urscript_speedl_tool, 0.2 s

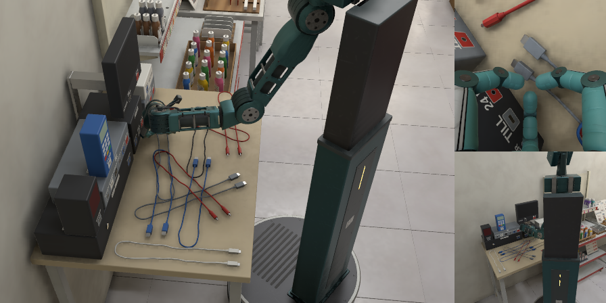R -226 1195 1360, -10 89 44, 23 45 -86, 17, tips 0 -17 137, 14 8 136, -14 8 136. Base. Camera 1220, 1 69 72, 100 -1 0

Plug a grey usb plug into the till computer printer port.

speedl(in_tool([-0.014, 0.014, 0.070, 0.03, -0.01, 0.04]), a=5)
rq_move(225)
set_thumb([0.000, 0.000, 0.000])
set_index([0.000, 0.000, 0.000])
set_middle([0.000, 0.000, 0.000])
set_base([0.000, 0.000, 0.00])
